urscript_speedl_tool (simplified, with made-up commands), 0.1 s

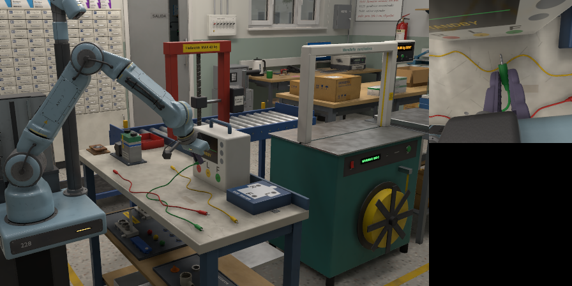R -62 466 1497, 32 90 31, 66 2 -75, 11. Base. Camera 587, 0 26 97, 100 0 0

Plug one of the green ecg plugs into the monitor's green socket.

speedl(in_tool([-0.057, 0.032, 0.158, -0.12, -0.01, 0.32]), a=5)
rq_move(255)
set_base([0.000, 0.000, 0.00])
